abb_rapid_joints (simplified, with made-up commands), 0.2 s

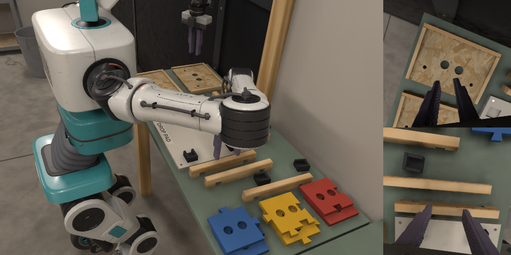R joints 117 63 -124 124 -85 76 -24, 367 -277 58, -1 1 -100, -99 17 1, 60. L joints 108 36 -112 65 -73 86 -131, 581 299 130, 0 0 -100, 41 -91 0, 26. Torso joints 318. Base. Camera -125 -842 707, 42 68 -60, 87 -50 5
T_ROB_R: MoveAbsJ [116.6,63.4,-123.7,124.0,-84.8,75.7,-24.0], v10, fine, tool0;
T_ROB_R: g_MoveTo 60.2;
T_ROB_L: MoveAbsJ [107.5,36.2,-111.6,64.7,-72.6,86.2,-130.9], v10, fine, tool0;
T_ROB_L: g_MoveTo 25.8;
Set_torso [317.9];
Set_base [0.0,0.0,0.0];

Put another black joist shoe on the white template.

T_ROB_R: MoveAbsJ [115.9,66.2,-123.4,115.9,-84.6,77.2,-32.2], v300, fine, tool0;
T_ROB_L: MoveAbsJ [107.5,36.2,-111.6,64.6,-72.6,86.2,-130.9], v10, fine, tool0;
Set_base [0.1,0.0,0.0];
